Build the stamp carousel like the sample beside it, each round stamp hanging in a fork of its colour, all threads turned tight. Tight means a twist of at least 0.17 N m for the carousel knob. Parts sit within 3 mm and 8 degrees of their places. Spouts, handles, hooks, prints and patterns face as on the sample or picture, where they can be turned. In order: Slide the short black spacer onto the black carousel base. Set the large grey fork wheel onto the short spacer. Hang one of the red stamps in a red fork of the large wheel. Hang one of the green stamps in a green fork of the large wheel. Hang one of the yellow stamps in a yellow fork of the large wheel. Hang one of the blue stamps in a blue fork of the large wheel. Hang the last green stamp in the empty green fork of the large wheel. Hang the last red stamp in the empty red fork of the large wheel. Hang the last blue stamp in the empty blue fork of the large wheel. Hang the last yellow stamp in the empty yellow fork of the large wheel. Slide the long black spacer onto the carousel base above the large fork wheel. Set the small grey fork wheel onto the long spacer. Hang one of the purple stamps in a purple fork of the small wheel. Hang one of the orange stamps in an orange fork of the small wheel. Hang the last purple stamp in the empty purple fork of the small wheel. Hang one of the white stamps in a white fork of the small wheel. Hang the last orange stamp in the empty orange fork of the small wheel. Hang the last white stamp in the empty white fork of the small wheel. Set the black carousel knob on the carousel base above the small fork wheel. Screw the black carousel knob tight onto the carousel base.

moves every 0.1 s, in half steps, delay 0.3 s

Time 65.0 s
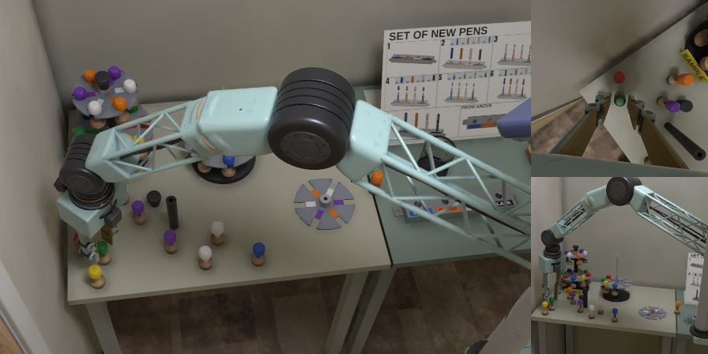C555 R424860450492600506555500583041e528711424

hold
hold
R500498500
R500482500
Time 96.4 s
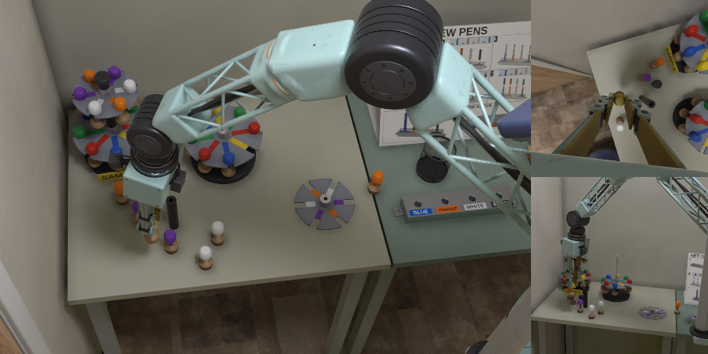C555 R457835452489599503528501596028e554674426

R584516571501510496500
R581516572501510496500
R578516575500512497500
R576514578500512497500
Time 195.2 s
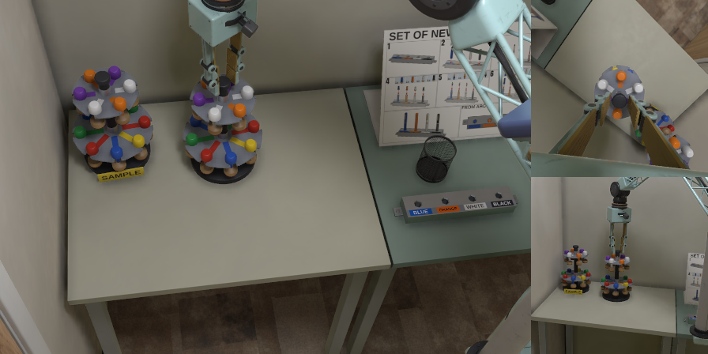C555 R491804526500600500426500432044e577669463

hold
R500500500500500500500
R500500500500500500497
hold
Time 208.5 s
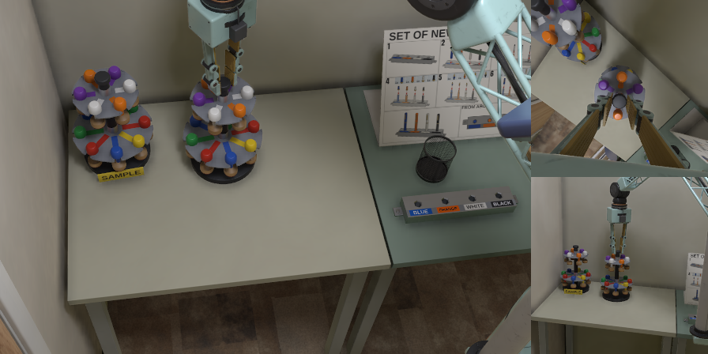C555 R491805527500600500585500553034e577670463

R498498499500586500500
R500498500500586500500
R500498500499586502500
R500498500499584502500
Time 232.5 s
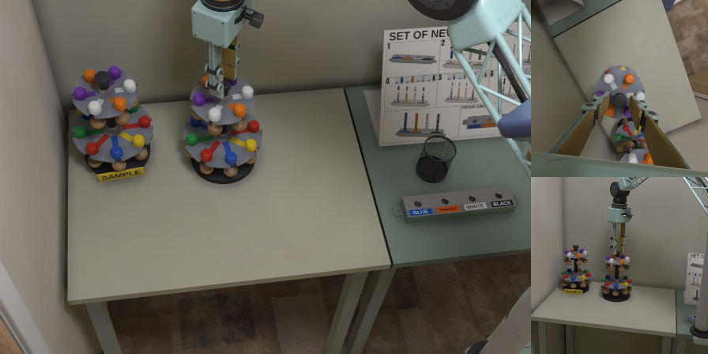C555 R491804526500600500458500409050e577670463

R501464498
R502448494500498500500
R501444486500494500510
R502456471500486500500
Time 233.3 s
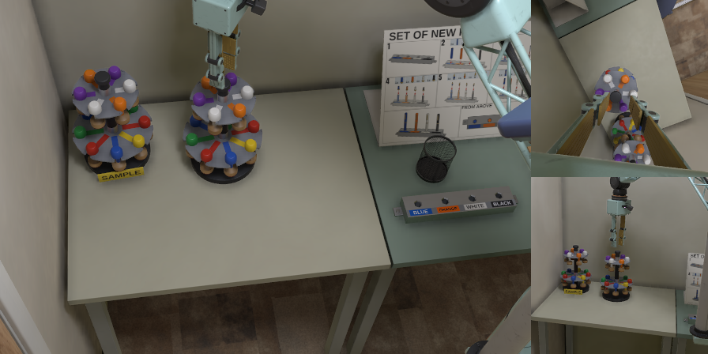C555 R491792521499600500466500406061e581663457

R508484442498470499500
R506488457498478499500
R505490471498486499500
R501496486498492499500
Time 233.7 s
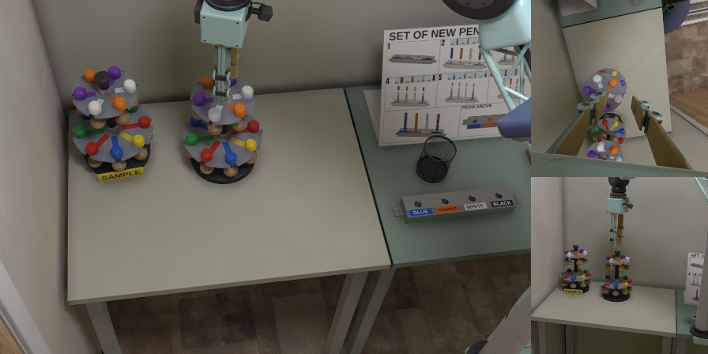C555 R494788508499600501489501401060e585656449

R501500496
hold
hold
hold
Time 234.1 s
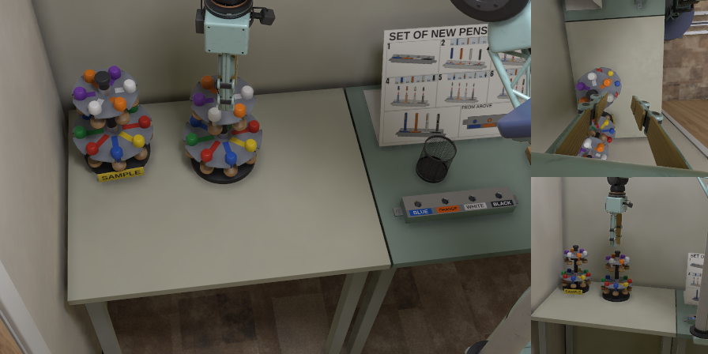C555 R494787504500600501496501400060e586654446

hold
R500502500
R500504500
hold
hold
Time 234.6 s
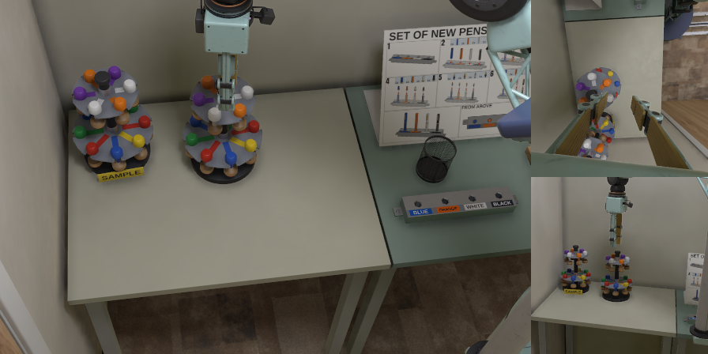C555 R494787504500600500496500400060e586654447

hold
hold
hold
hold
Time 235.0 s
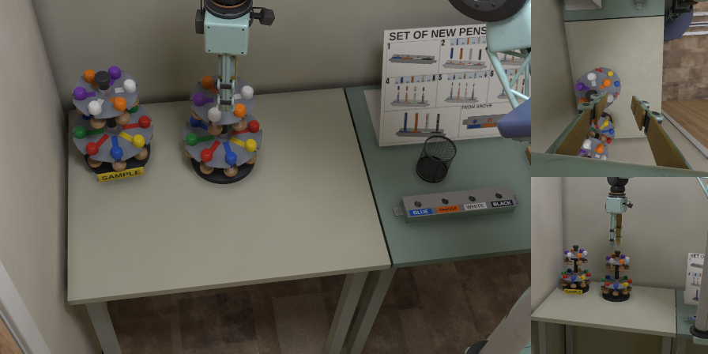C555 R494788504500600500496500400060e586655447

hold
hold
hold
hold
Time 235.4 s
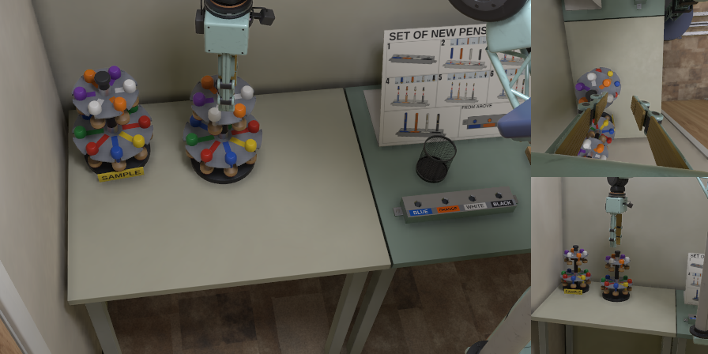C555 R494788504500600500496500400060e586655447

hold
hold
hold
hold
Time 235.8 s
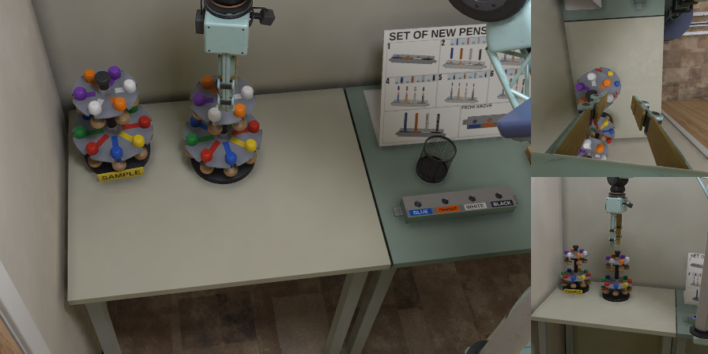C555 R494788504500600500496500400060e586655447

done
